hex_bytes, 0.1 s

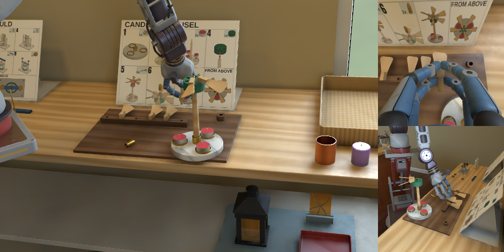R -57 602 1431, 9 85 53, 98 3 -21, 0, tips 18 -7 147, 18 6 147, -18 12 146, -18 -13 146. Base. Camera 731, -3 45 89, 100 7 0

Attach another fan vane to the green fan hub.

8418326BF84281E7FAFFF800800800800800800800800800800800800800800800
